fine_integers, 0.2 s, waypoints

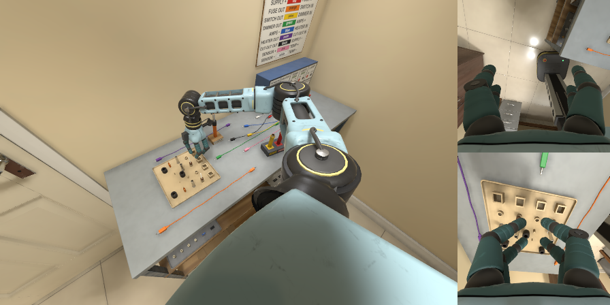R 475 -313 122, 0 10 -100, -100 6 1, 21, tips 18 -19 131, 19 19 131, -19 18 131, -19 -18 131. L 391 269 327, 0 0 -100, 0 -100 0, 112, tips 19 66 131, 19 -66 131, -19 -66 131, -19 66 131. Base. Head -52 50. Camera 101 -61 619, 40 -51 -76, -78 -62 0
47456,-31285,12193,-21053,22418,1154,2091,1828,-1860,13109,1857,1851,13084,-1857,1831,13120,-1857,-1821,13096,39086,26919,32738,-31410,-11,29,11170,1856,6610,13104,1857,-6610,13103,-1857,-6610,13103,-1857,6613,13102,0,0,0,-9011,8644

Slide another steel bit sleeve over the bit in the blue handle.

50615,-26585,9724,-21102,22267,1157,2095,1828,-1865,13106,1857,1861,13079,-1857,1865,13129,-1857,-1853,13105,39087,26929,32731,-31419,-12,44,11170,1856,6610,13104,1857,-6610,13103,-1857,-6610,13103,-1857,6613,13102,-2,-12,0,-8990,8646
